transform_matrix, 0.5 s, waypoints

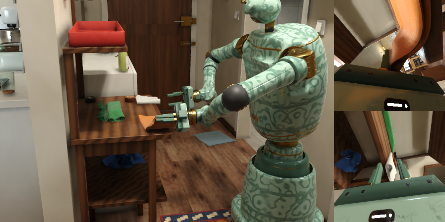R 499 -299 804, 100 2 -10, 10 -1 100, 40. L 625 84 842, 100 -1 1, 1 66 -75, 3. Base. Camera 848 1419 1324, -18 -93 -31, -98 19 0
right matrix: -0.014 0.096 0.995 0.499 1.000 -0.007 0.015 -0.299 0.008 0.995 -0.096 0.804; gripper: 0.040
left matrix: 0.000 0.010 1.000 0.625 -0.754 0.657 -0.006 0.084 -0.657 -0.754 0.008 0.842; gripper: 0.003
base: 0.000 0.000 0.000

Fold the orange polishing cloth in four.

right matrix: -0.015 0.096 0.995 0.498 1.000 -0.007 0.015 -0.299 0.008 0.995 -0.096 0.803
left matrix: 0.003 0.014 1.000 0.626 -0.491 0.871 -0.011 0.060 -0.871 -0.491 0.009 0.862; gripper: 0.000
